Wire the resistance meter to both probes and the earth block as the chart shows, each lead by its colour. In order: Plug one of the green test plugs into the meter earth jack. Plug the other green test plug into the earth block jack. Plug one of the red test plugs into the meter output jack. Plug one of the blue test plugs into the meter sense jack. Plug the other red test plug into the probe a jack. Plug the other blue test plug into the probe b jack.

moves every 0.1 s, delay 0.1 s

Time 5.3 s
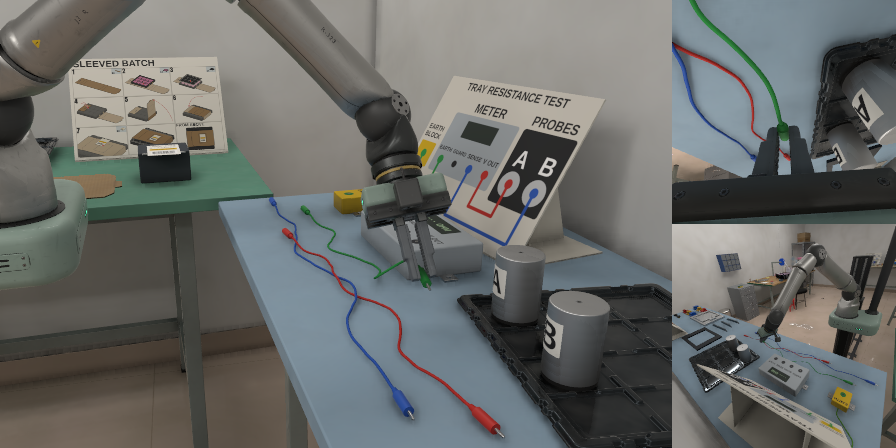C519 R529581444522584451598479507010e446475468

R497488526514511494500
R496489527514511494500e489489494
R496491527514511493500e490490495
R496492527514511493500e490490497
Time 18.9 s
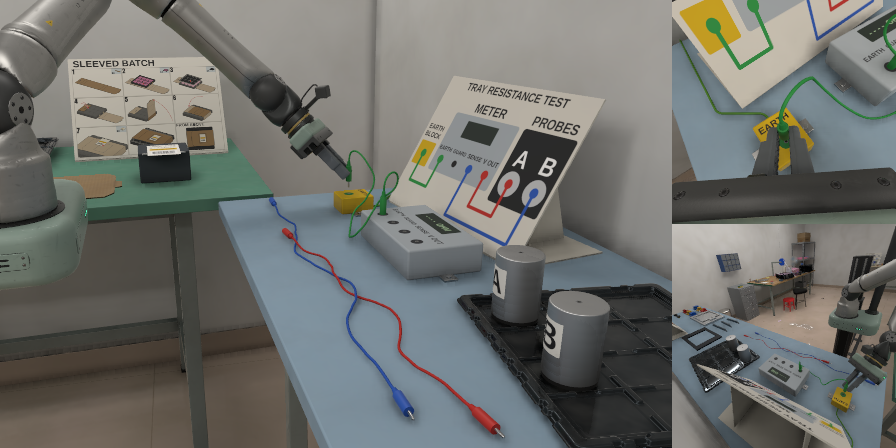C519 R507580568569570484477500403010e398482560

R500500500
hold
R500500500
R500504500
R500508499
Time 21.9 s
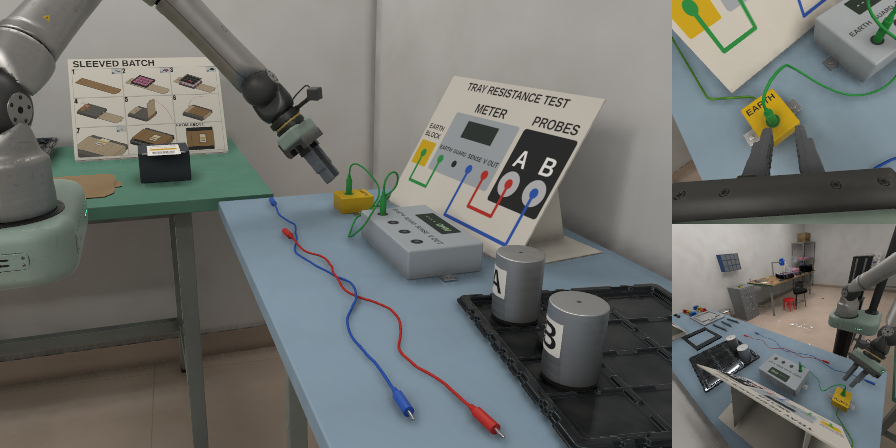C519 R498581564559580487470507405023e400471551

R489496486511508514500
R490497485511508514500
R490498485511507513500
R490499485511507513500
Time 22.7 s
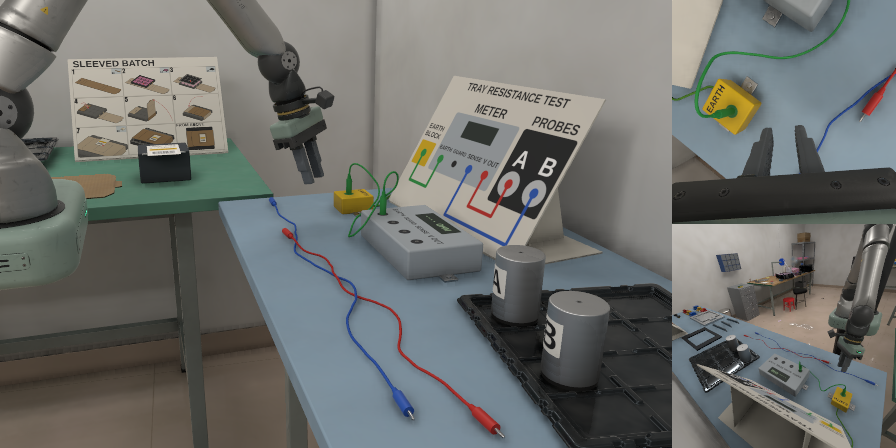C519 R489579551525597506445519419023e418458519

R492500484511507513500
R493500484512507513500e518500462
R493501484512508514500e517502463
R493501483511508514500e515504467
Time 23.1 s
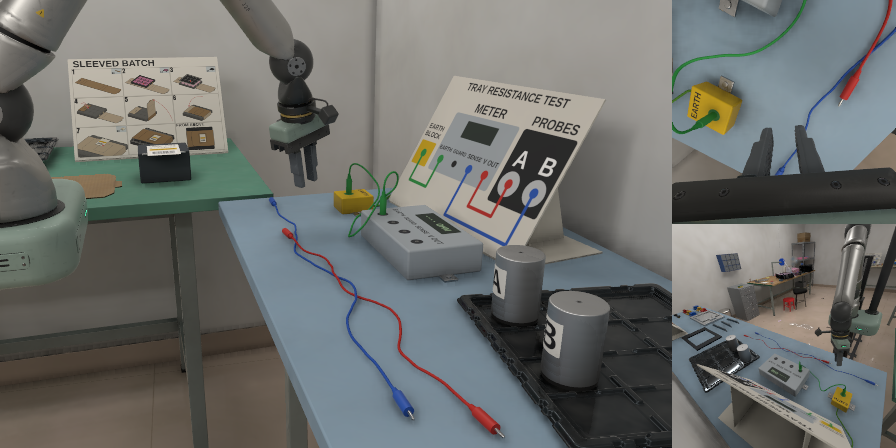C519 R485578543505597523430520431023e427457500

R492501484511507514500
R492502483511507513500
R493503483511508513500
R493503484511508514500
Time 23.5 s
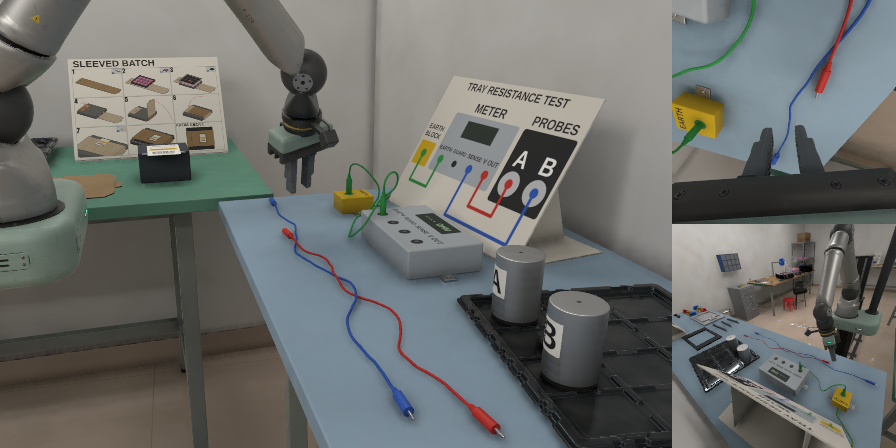C519 R482579536489591539419515443023e432459487

R494504484511508514500
R494506485511508513500
R494509486511507513500
R495511488510506512500
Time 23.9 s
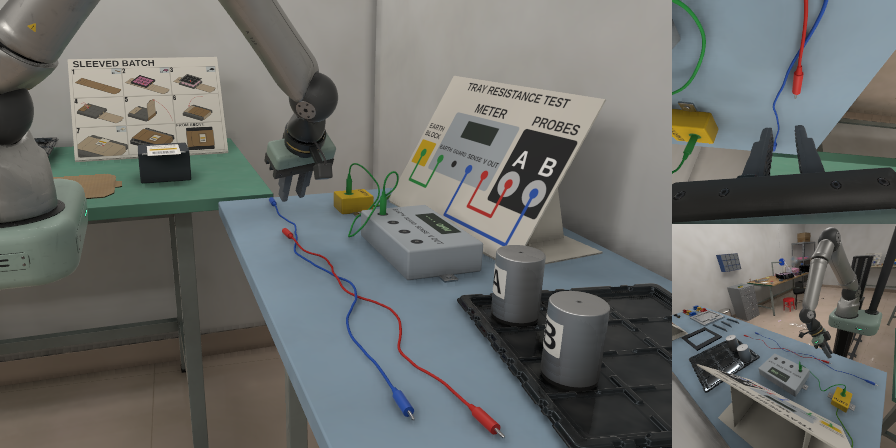C519 R479581530479581554412508454023e437463478

R496514491509506510500
R497514494506505507500
R499511497503502504500
R499506499
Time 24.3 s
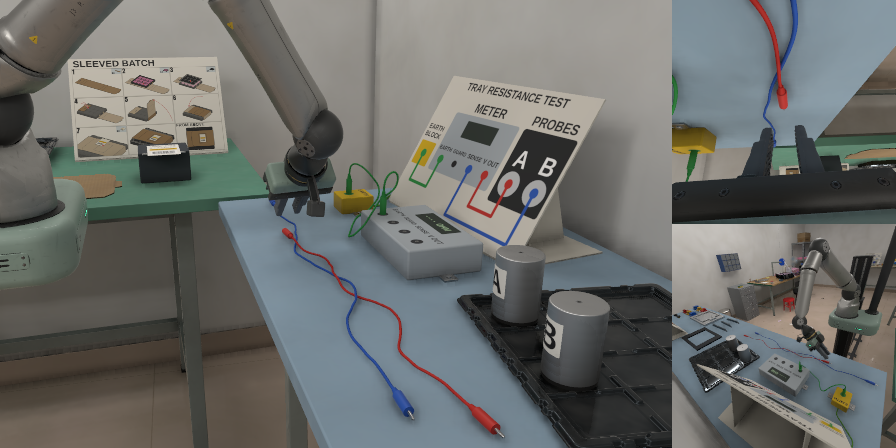C519 R478587527473571565408501461023e443472469

hold
R500501500
hold
R500500500
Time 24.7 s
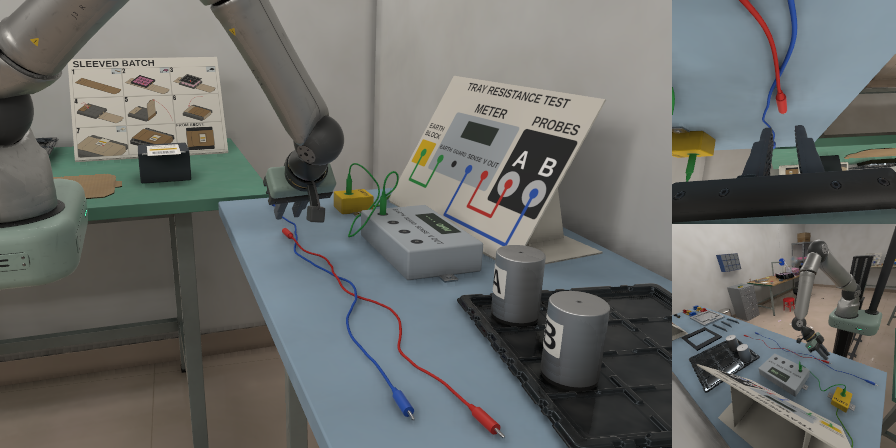C519 R478588527473571565408500461023e445473468

R500504500
R500513500
R500518500
R500517500
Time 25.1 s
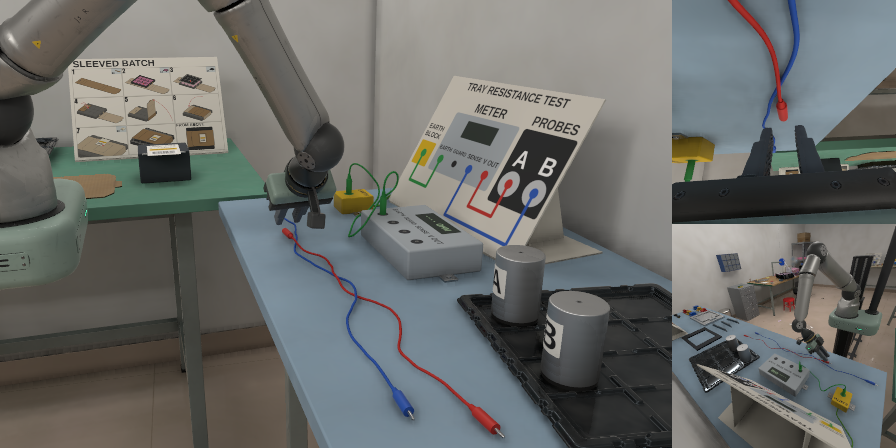C519 R478593527472571565408500461023e447476468

R500512500
R500506500
R501502500
hold
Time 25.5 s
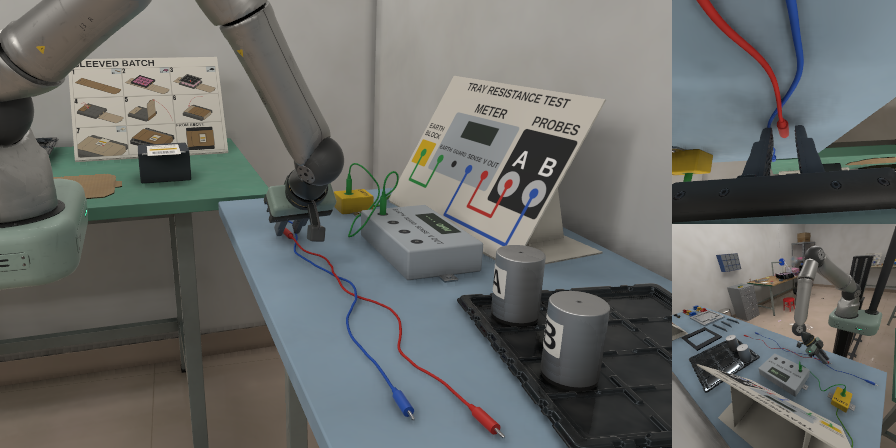C519 R478596527473571565408500461023e449479468

R500500500500500500476
hold
hold
hold
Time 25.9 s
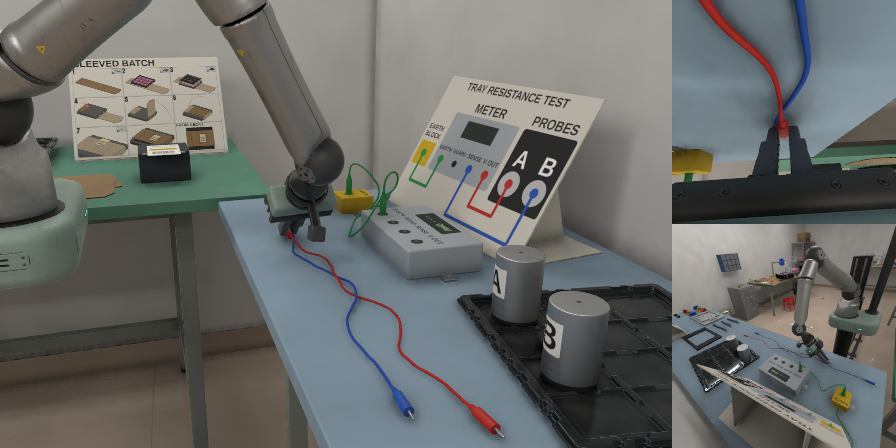C519 R478596527473571565408500461010e449479468

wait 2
R501495499
R502489498498499498500
R504482496495497494500
R506477495493495492500
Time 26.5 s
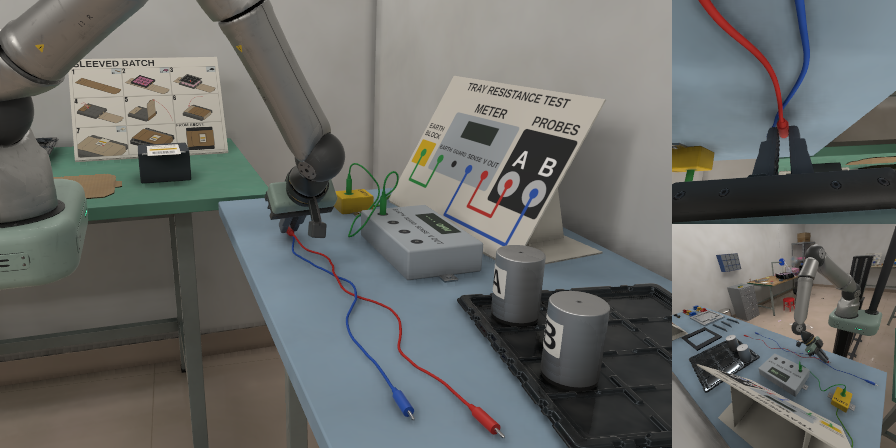C519 R478593526474573563408502460010e445474470

R510477493491493490500
R512480492490492488500
R514482489489493487500
R515483488489493487500
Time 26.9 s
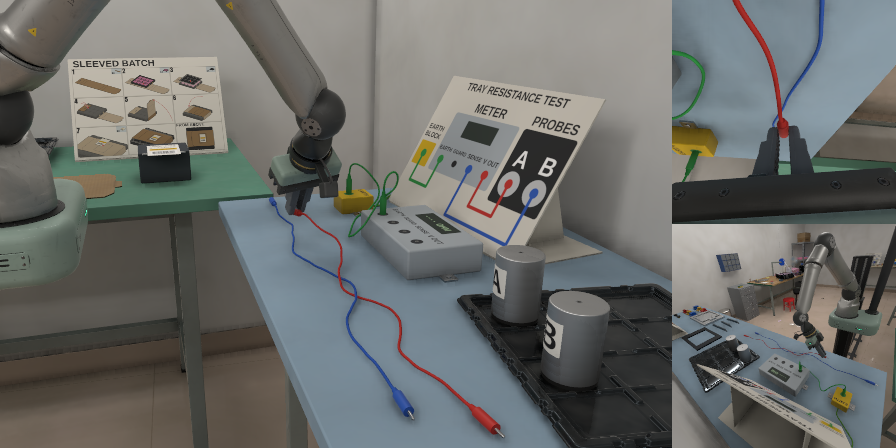C519 R483583522481585550414510450010e437464477

R517485488489492487500
R518487487489492487500
R519489485489492487500
R519490485490493488500
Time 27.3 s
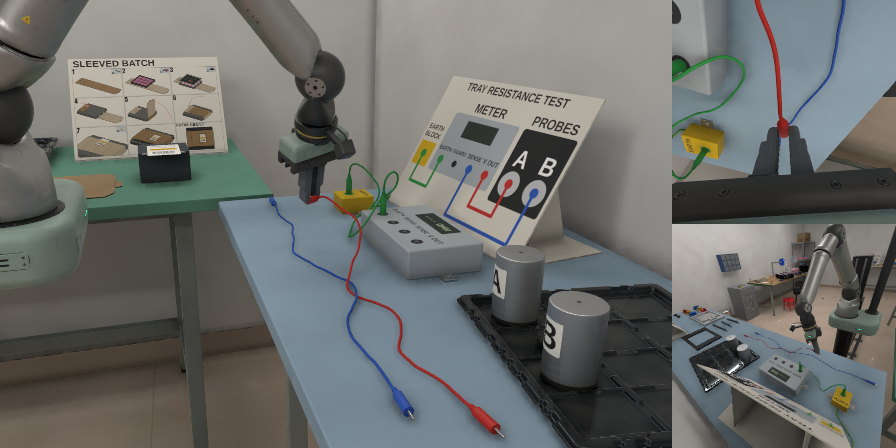C519 R490577517492593535422516439010e432459481

R520491485490493487500
R521492485489492487500
R520493485489492487500
R521495484489493487500
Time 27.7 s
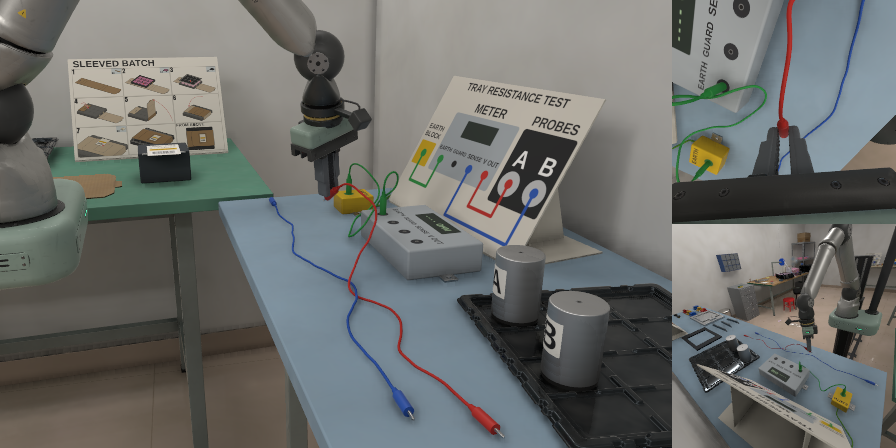C519 R498573511508598520434520428010e428456485

R521495484489493487500
R521495485489493487500
R521496484489493487500
R521498483489492487500
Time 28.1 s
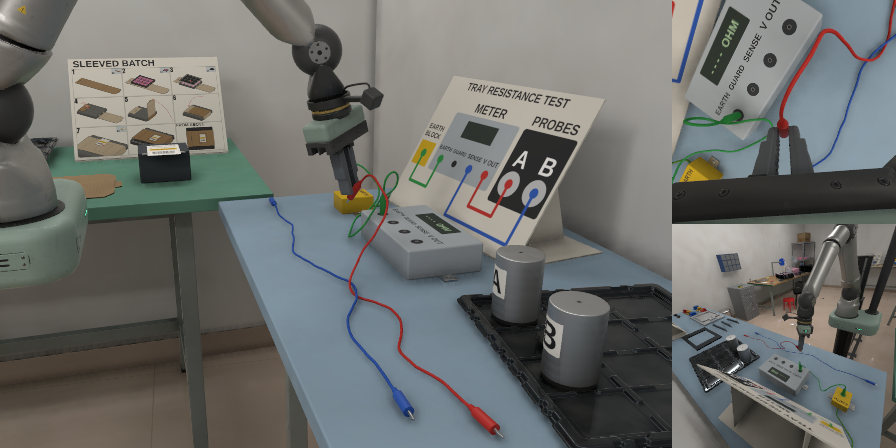C519 R508571503525597505446518418010e425455490

R521499484490492487500
R522499484490493487500
R522500483489493487500
R522501483489493487500
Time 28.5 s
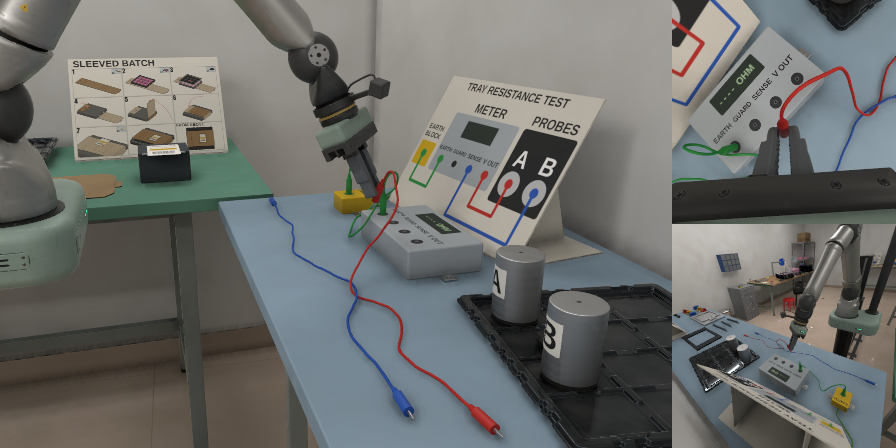C519 R519570495546588493462513409010e426456497

R522503483489493487500
R521506484490493488500
R518509487491494489500
R514510489493495491500
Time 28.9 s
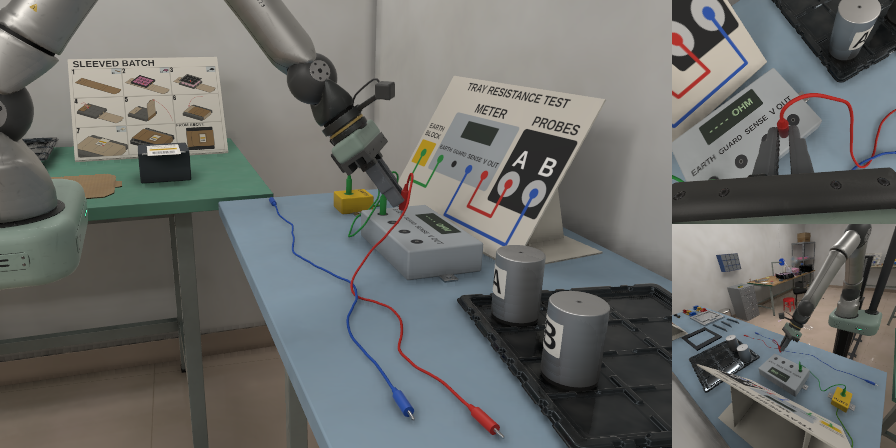C519 R527572489561578487473505404010e429460507

R509509493495497495500
R504508495498499498500
R501506499
R500504500
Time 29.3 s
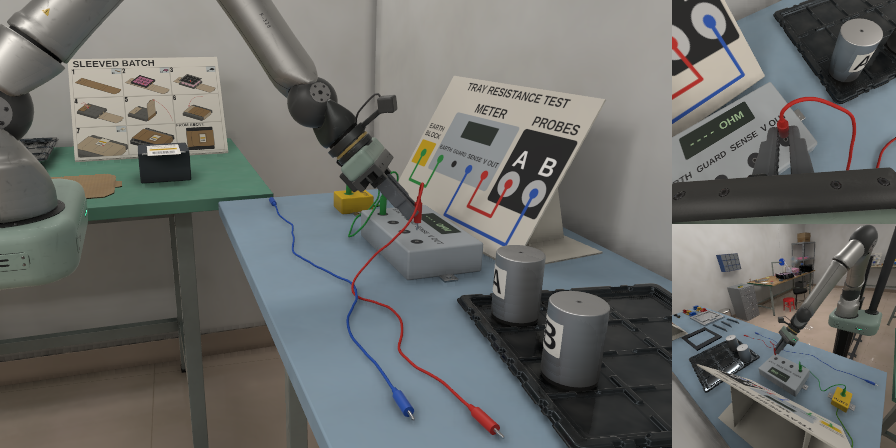C519 R531576485568572484478500402010e434467516

R500502500
hold
hold
R500505500499500499500
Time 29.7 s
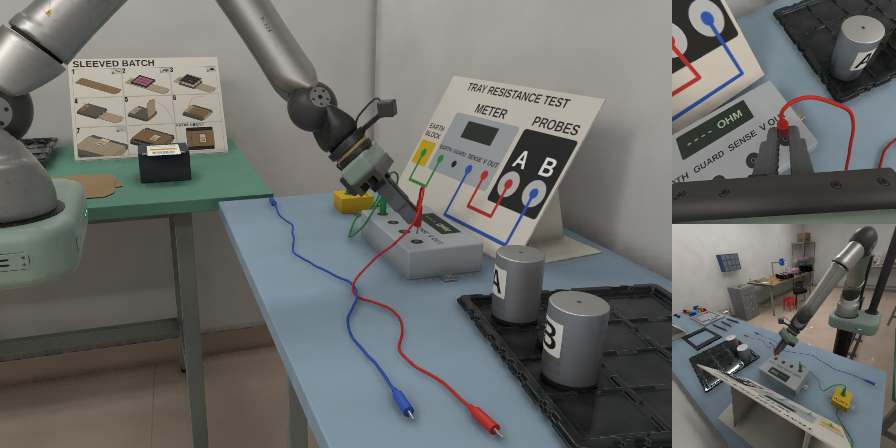C519 R531577485568572485478500403010e434468516

R500509500498500499500
R500509500
R500508499499500500500
R500509500
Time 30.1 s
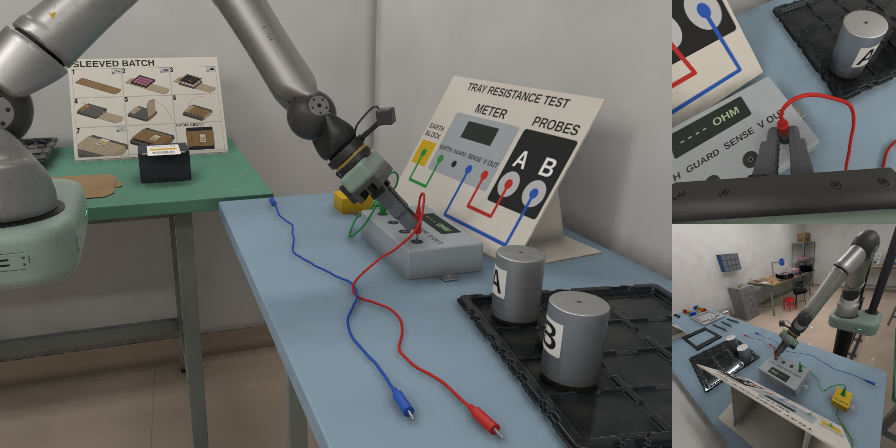C519 R531580485569571483478498403010e435471519

R500511500500501501500
R500513500e506509504
R499513500500500502500e506508502
R499513500e505506499
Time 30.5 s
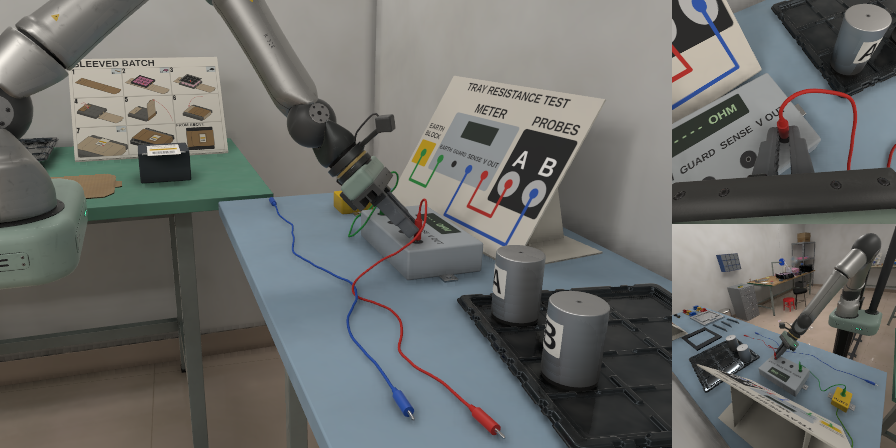C519 R531582485569570483477499403010e437474521

R499509499e504503497
R499504500500500502500e501500498
R499501500500500501500e500499499
R499500500e500499499
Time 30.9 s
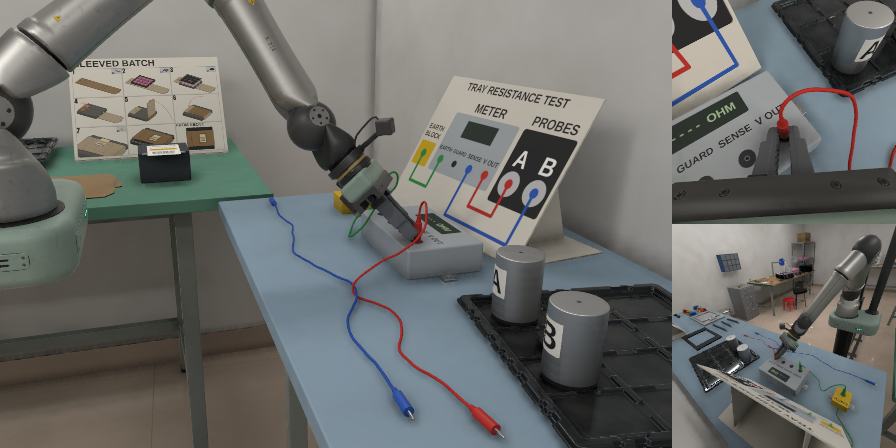C519 R531583485569570483477498403010e437475522

hold
hold
R499500500500500500513
hold
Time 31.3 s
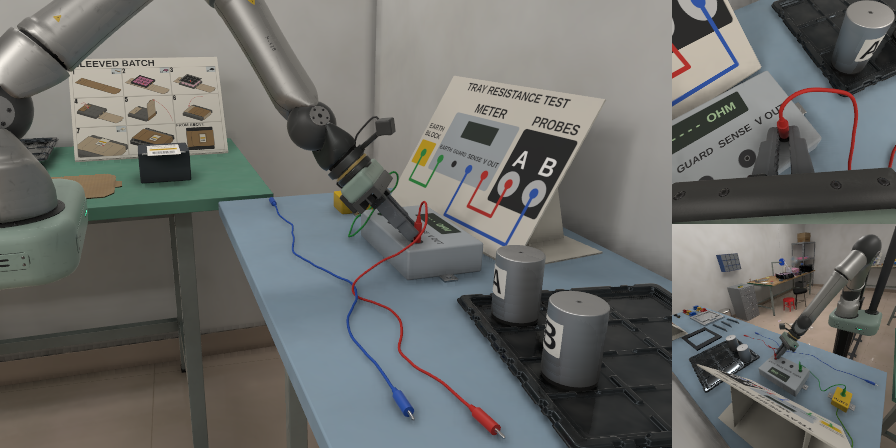C519 R531583485569570483477498403023e437474522

R500500500
hold
R500499500
R496496503500500501500
R490493507501501501500
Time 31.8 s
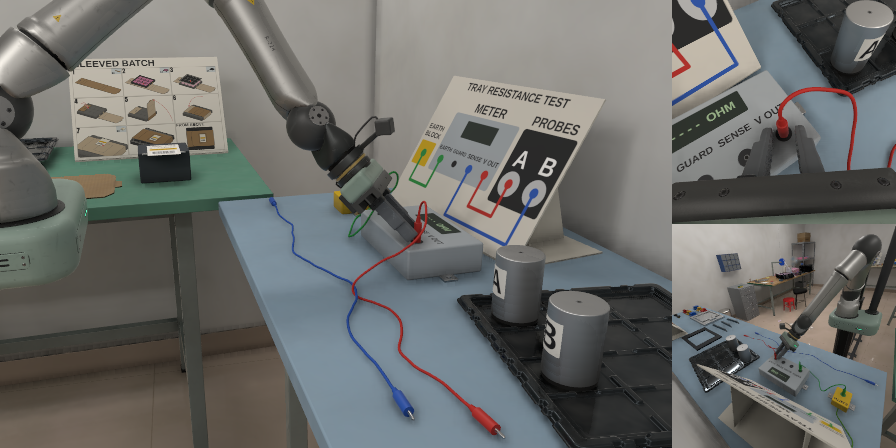C519 R531583486569571483477498403023e436473522

R482489513503502503500
R476488519505504506500
R475490524508506508500
R476493528510508510500
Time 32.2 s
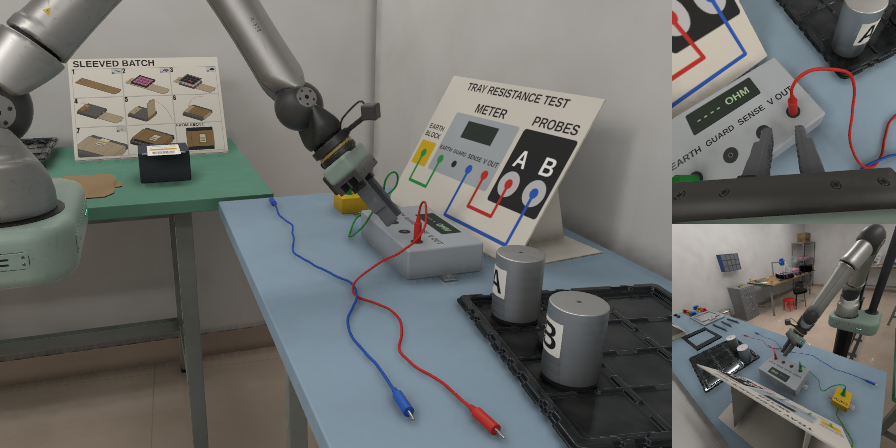C519 R522578492564576484473502404023e430467521

R476495529511508512500
R477496530511508512500
R478497531511508512500
R479498532512508512500
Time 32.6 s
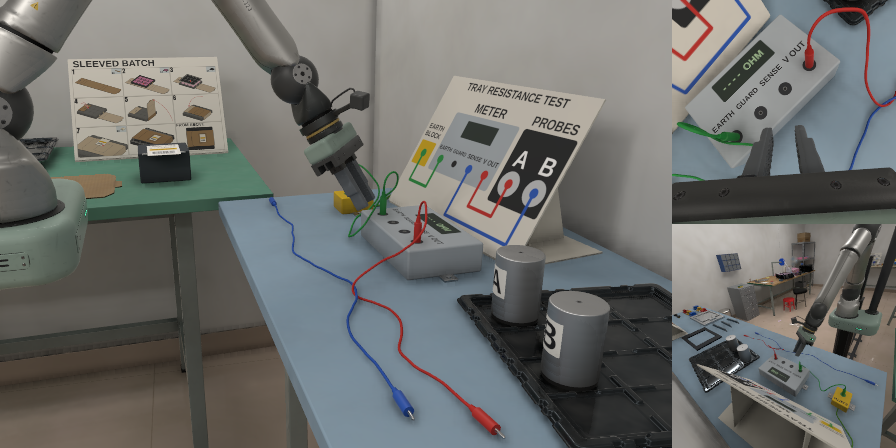C519 R511576507546588492458513410023e423457510

R479498531512509512500
R479499532512509513500
R479500533512508512500
R479500531511508512500
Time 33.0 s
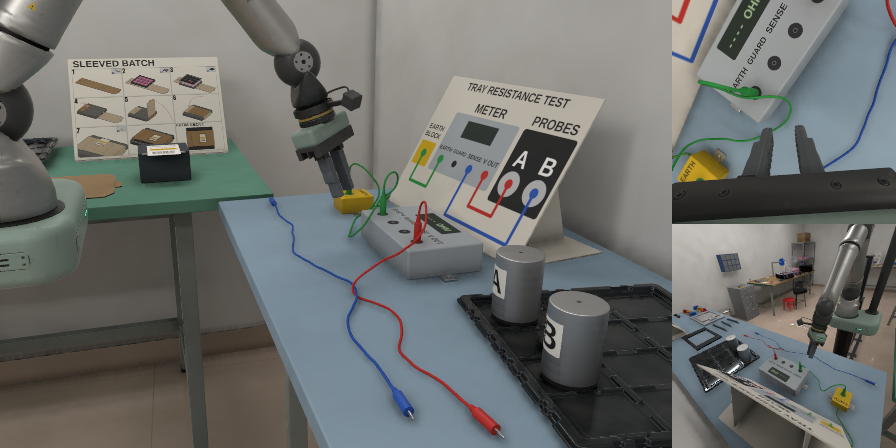C519 R502576521529596503444520420023e423455504

R479500532511508512500
R480501532512508512500
R480501531512508512500
R480501531512508512500
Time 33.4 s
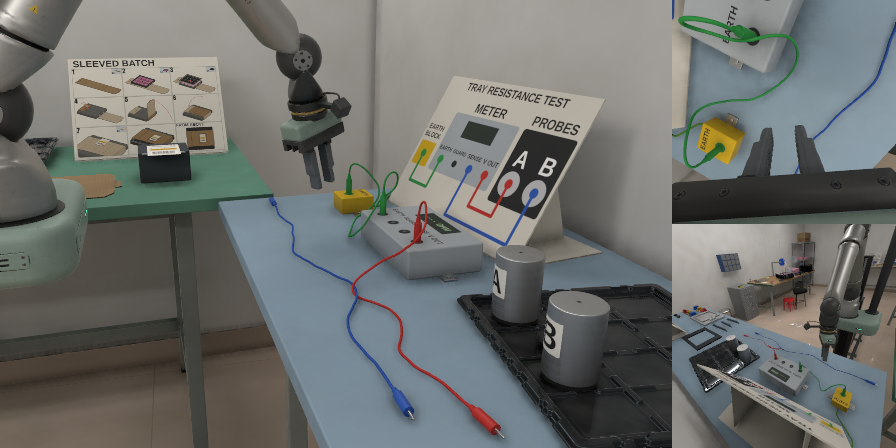C519 R492576536513598518431522431023e424455501

R481501532512508512500
R481502532511508512500
R480503531511509512500
R480503531512509511500
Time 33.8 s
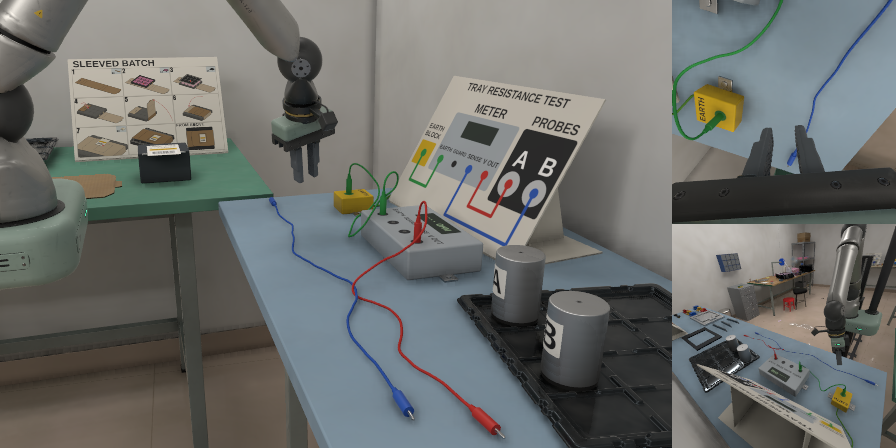C519 R485576548500595531420519443023e427457500

R480503531512508511500e512508491
R481504531511508512500
R481505531511508512500
R481506530512508511500
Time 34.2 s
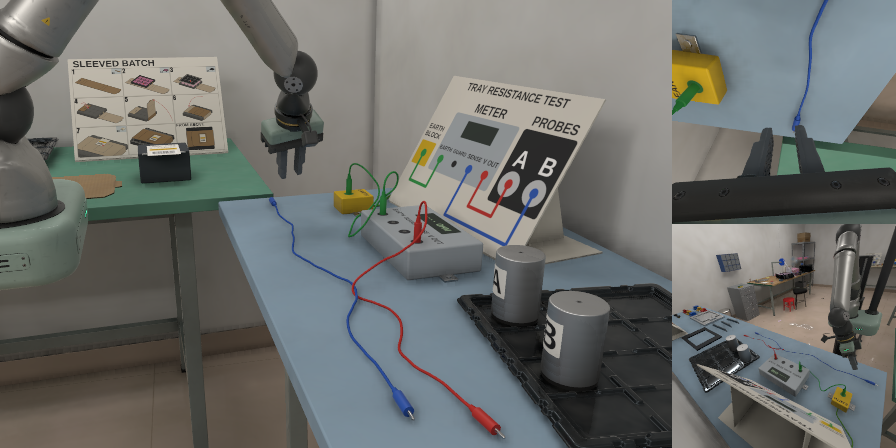C519 R475578564488586550410512459023e433461497

R482509529512508511500
R483513526511508511500
R486516521509507509500
R490517515507505507500
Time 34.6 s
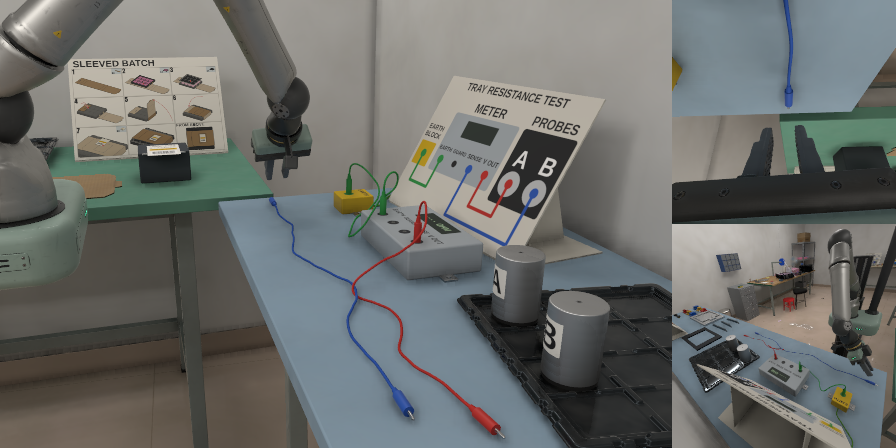C519 R468583575483575563405504470023e440467495

R494514509504503504500
R498509504502501502500
R499504501
hold
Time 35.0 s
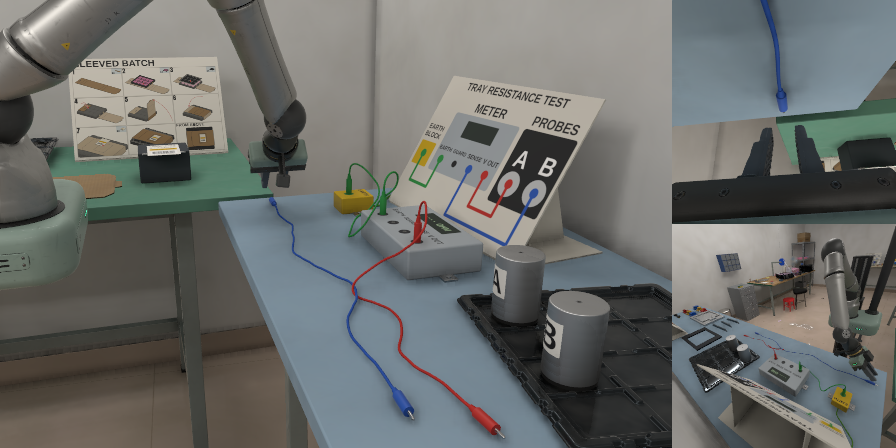C519 R466588578481571568404500473023e447475492

hold
hold
R500510500
R500519500
R500520500
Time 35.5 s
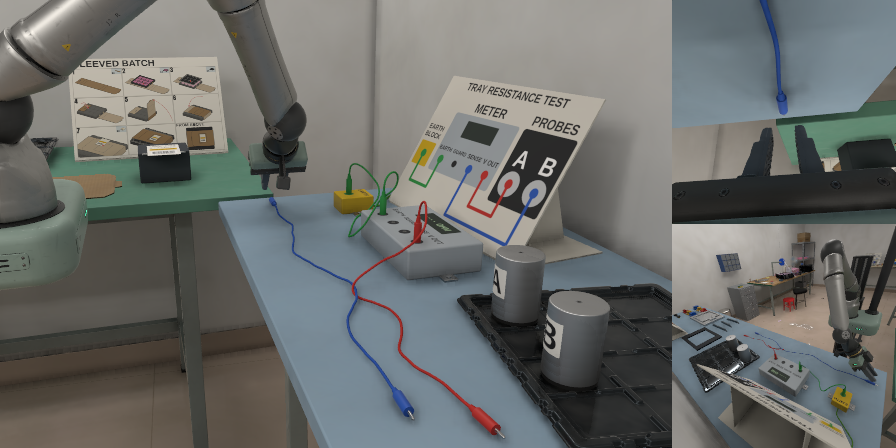C519 R466590578481571568404500473023e448476492

R500515499
R500509499
R500504500
R500502500
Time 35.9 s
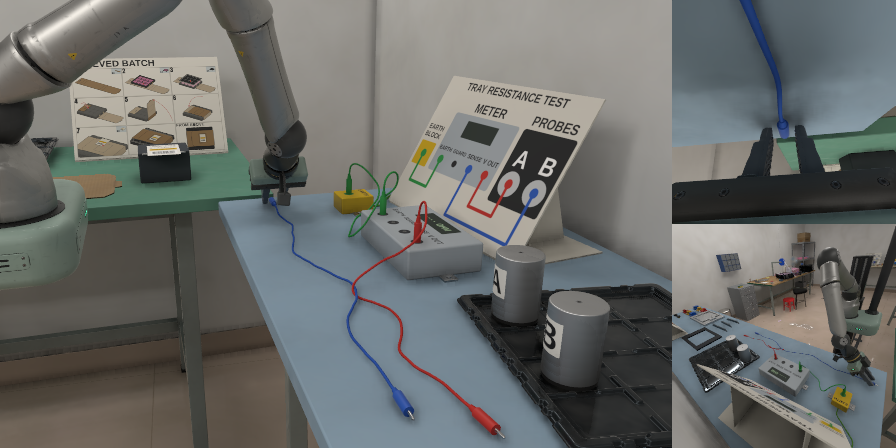C519 R466596578481571568404500473023e452481491

hold
hold
R500500500500500500476
hold
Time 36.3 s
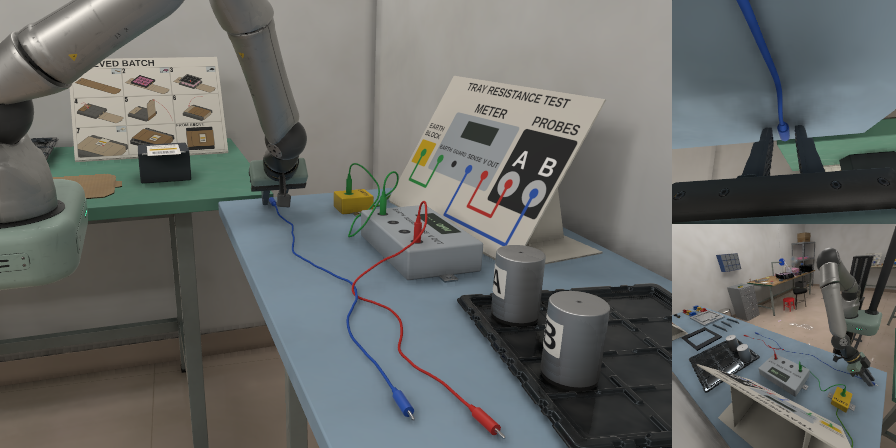C519 R466597578481571568404500473021e452482491

hold
hold
hold
hold
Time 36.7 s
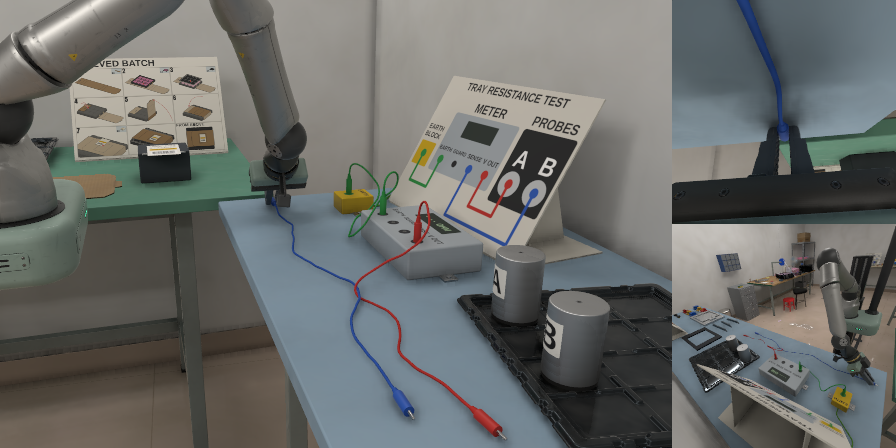C519 R466597578481571568404500473010e452482491

R501494499499499499500
R502487497499498497500
R505479493497495494500
R508474489495492491500
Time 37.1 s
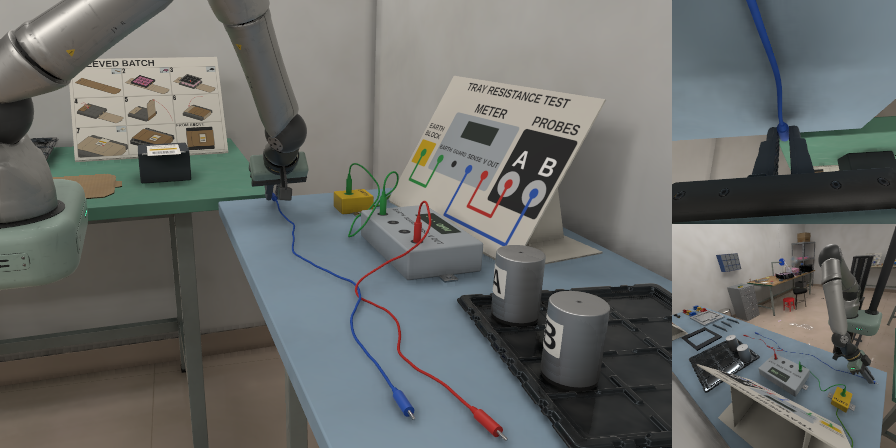C519 R467593577482572567404503471010e450479492

R511474485494491489500
R514477482493490487500
R516479480492489487500
R516482479492489487500
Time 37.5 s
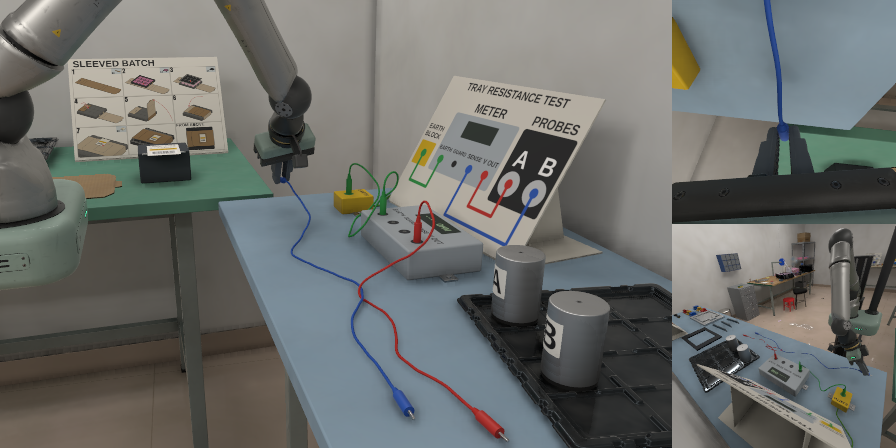C519 R472582570487581557411516456010e439466495

R517485476493489487500
R518486476493489487500
R519487476492489486500
R519489475492489486500
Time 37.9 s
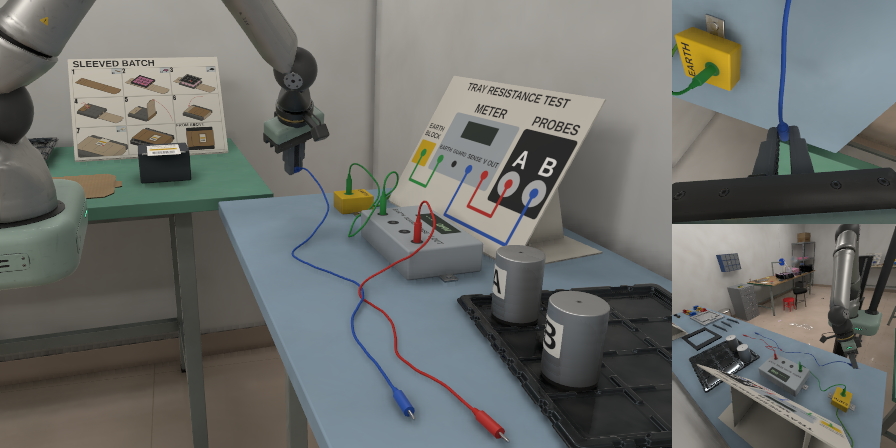C519 R481574558497590544427528438010e429458496

R520490474493490487500
R520491474493490487500
R520492474492489486500
R520493474492489486500
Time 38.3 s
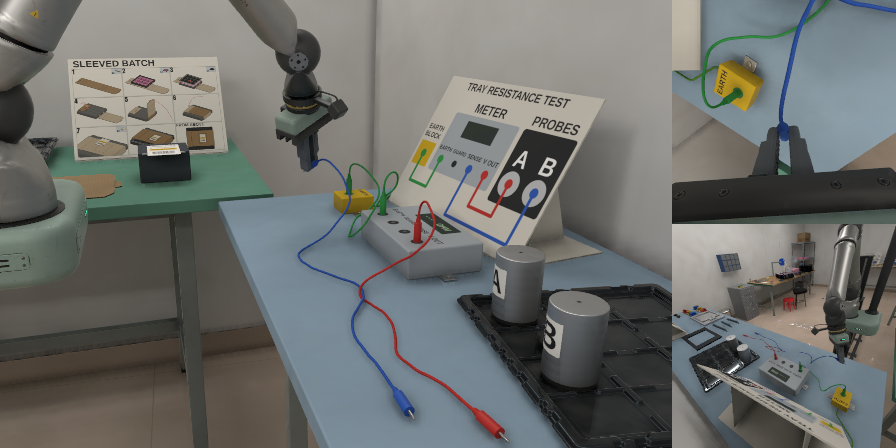C519 R489571547508593535442533425010e426455495

R521494474493489487500
R521495473493490487500
R521495473493490486500
R520496473493489486500
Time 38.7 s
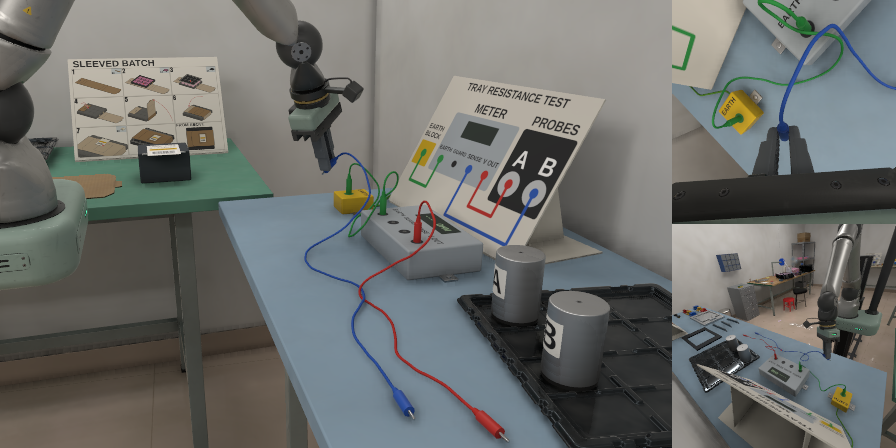C519 R499568534524593527465534412010e422453492

R521497473492489487500
R521497473492490487500
R521498473493490486500
R522499473493489486500
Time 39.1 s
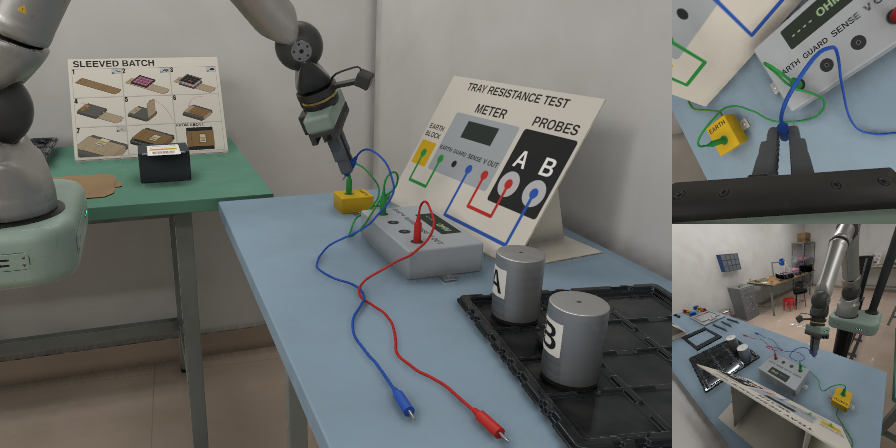C519 R507567524537590521484529406010e422453490

R522500473493489487500
R521501473493489487500
R521503472493490486500
R521504473493490486500
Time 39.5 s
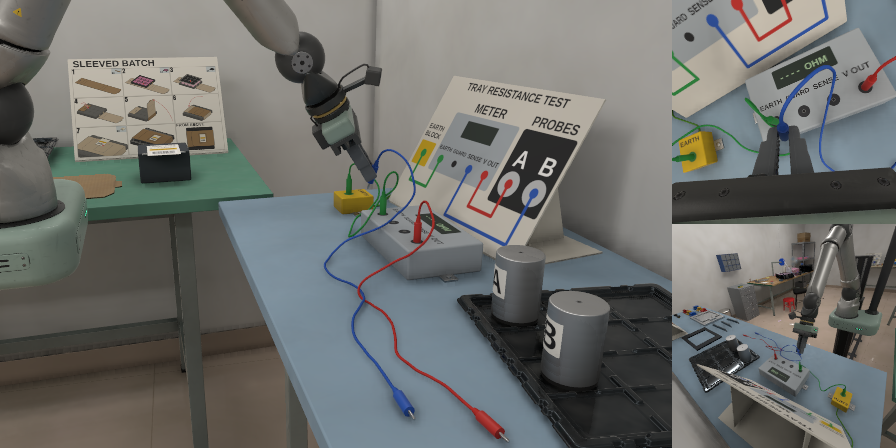C519 R517567511551584519506519402010e424454483

R521507475493489487500
R520510476493490487500
R516514480494492489500
R511516485496493491500
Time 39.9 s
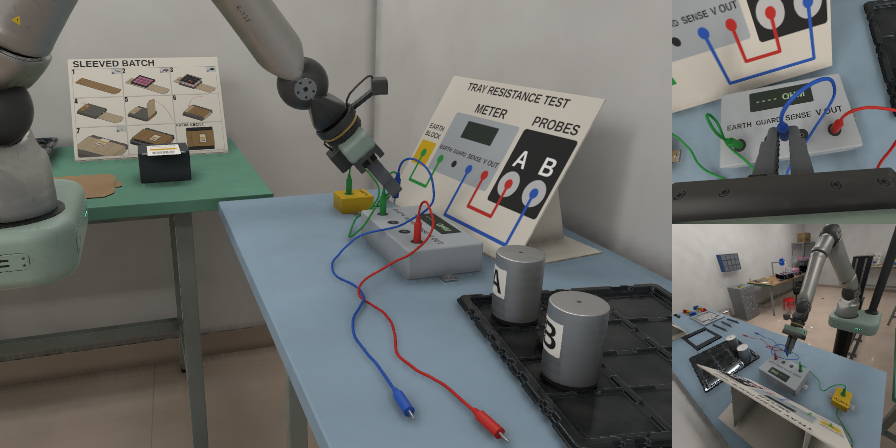C519 R526571499565573520525504403010e431460471

R507514491498496495500
R503510496499499498500
R501506499499500499500
R500504500
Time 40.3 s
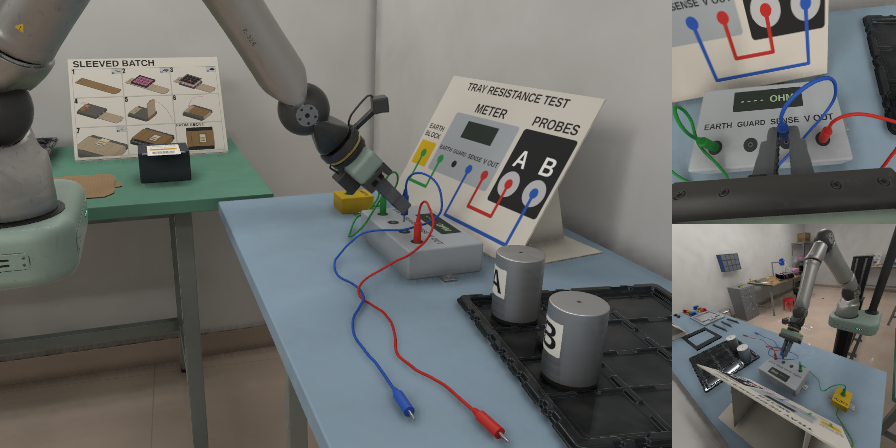C519 R528576497568570521529500404010e435464469

hold
hold
hold
R500504499
R501509499
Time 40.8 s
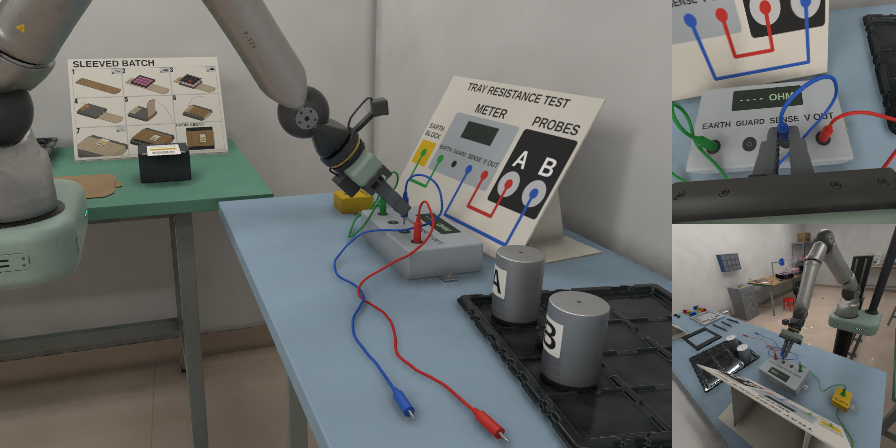C519 R528577497568570521529500404010e435464469

R501509500
R501507501
R500509500
R500511500
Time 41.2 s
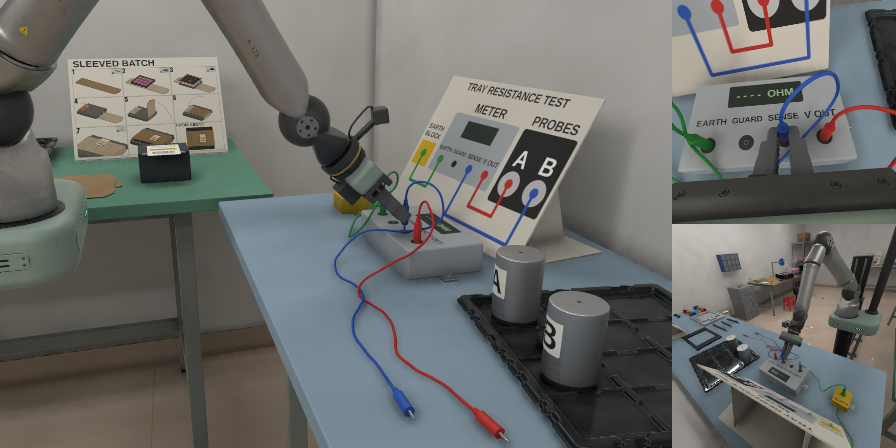C519 R529580497568570521529500404010e438466469

R499513500499500501500
R499513500499500502500
R499513500
R499508500
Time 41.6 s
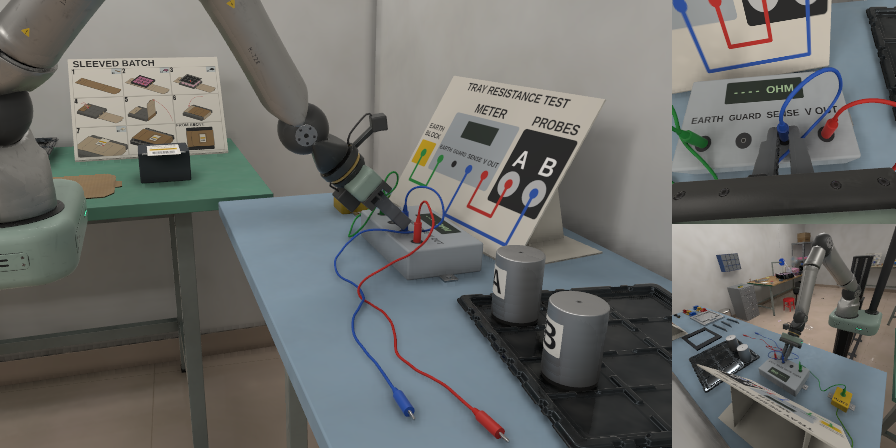C519 R529583497569570520529499404010e440468470

R499504500500500502500
R500501500500500501500
R500500500
hold
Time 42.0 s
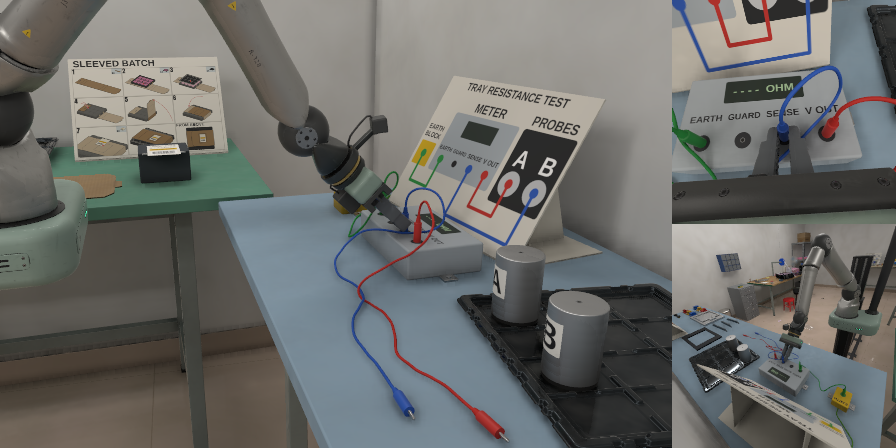C519 R529583497569570520529500404010e439468469

hold
R499500500500500500514
hold
hold
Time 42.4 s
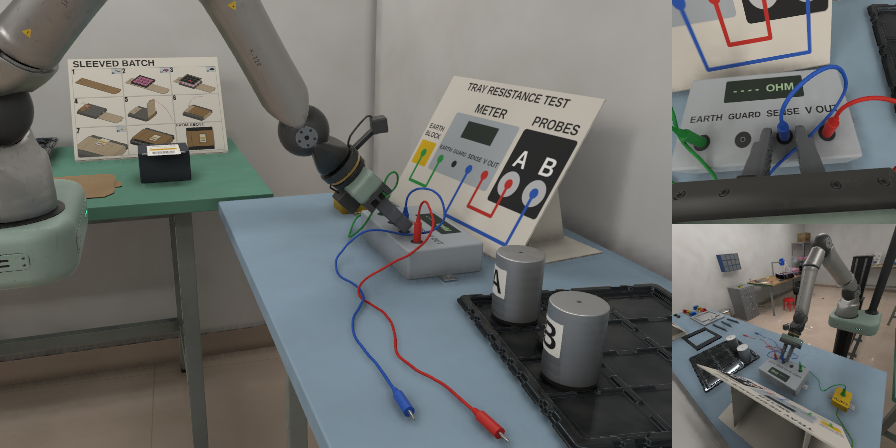C519 R528583497568570520529500404024e439467469

hold
R499498498
R496494494
R492490487498498501500
R490487478495496503500
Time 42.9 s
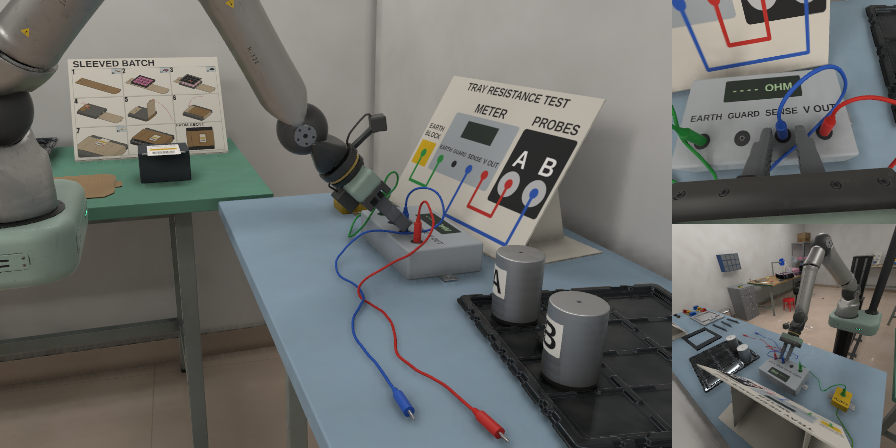C519 R527581495568570520529499404024e437465467

R492488472492493504500
R496491468489491505500
R499495466487490506500
R501497466487489506500
